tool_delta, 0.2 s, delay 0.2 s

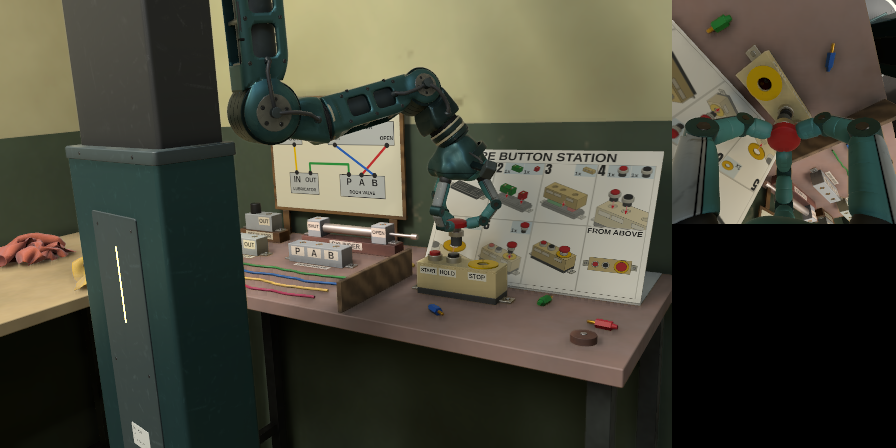R 191 251 1072, -3 100 7, -99 -5 16, 28, tips 0 -23 135, 20 11 135, -19 11 135. Base. Camera 366, -1 21 98, 100 6 0

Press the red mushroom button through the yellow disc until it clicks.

R522456514501500500485t500512492i482489486m517490487
